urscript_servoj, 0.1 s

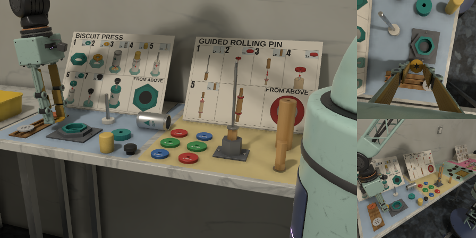R joints 24 65 70 -4 51 -21, 882 -394 52, -12 0 -99, 0 100 0, 49. Torso joints 228. Base. Camera 157 519 419, 30 -89 -33, -95 -32 0
servoj([0.4145, 1.1367, 1.2162, -0.0660, 0.8964, -0.3677])
rq_move(183)
set_torso([0.228])
set_base([0.000, 0.000, 0.0000])

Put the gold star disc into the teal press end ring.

servoj([0.4290, 1.0481, 1.3864, -0.0424, 0.7767, -0.3953])
rq_move(192)
